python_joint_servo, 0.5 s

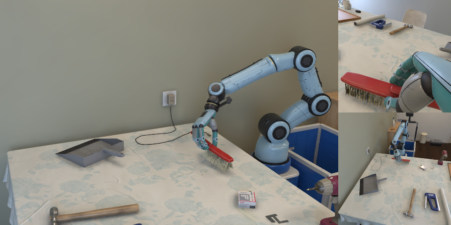R joints 14 -59 75 100 50 47 -46, 651 56 90, -7 42 -91, 98 18 1, 30, tips 18 31 147, 24 79 149, 4 79 148, -15 74 145, -33 76 130. Camera 1496 1452 815, -39 -86 -33, -91 41 1
arm.servo_j([0.252, -1.022, 1.304, 1.738, 0.871, 0.819, -0.802])
arm.gripper.move(0.030)
arm.move_thumb(0.018, 0.031, 0.147)
arm.move_index(0.024, 0.079, 0.149)
arm.move_middle(0.004, 0.079, 0.148)
arm.move_ring(-0.015, 0.074, 0.145)
arm.move_little(-0.033, 0.076, 0.130)

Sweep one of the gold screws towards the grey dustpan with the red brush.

arm.servo_j([0.164, -0.852, 1.369, 1.579, 0.912, 0.708, -0.798])
arm.gripper.move(0.015)
arm.move_thumb(0.020, 0.058, 0.139)
arm.move_index(0.024, 0.061, 0.143)
arm.move_middle(0.005, 0.070, 0.146)
